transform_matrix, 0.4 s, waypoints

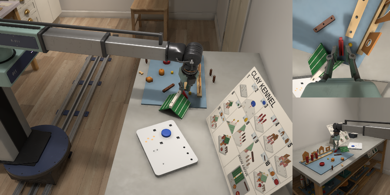R 971 -66 57, -9 25 -96, 93 36 0, 22. Camera 936 -1012 826, -12 74 -66, 99 12 -4
matrix: -0.351 0.932 -0.093 0.971 0.898 0.363 0.247 -0.066 0.264 0.003 -0.965 0.057; gripper: 0.022

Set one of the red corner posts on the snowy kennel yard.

matrix: -0.351 0.932 -0.093 0.968 0.899 0.363 0.246 -0.058 0.264 0.003 -0.965 0.029
